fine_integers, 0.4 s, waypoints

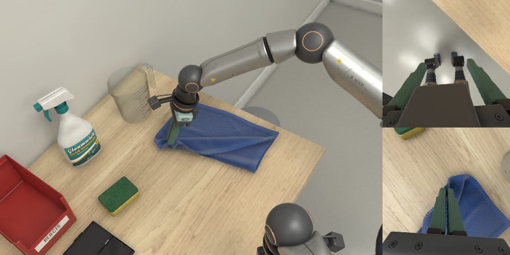R 569 -501 71, 35 0 -94, 6 -100 3, 3. L 409 -43 171, 0 0 -100, 0 -100 0, 80. Camera 542 201 963, -3 -63 -77, -98 16 -9
56944,-50068,7072,30740,1070,5502,268,40879,-4253,17071,31413,5,-5,8000

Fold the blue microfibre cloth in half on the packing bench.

55347,-54906,10467,29995,-1847,5874,514,40862,-4255,17058,31414,4,0,8000
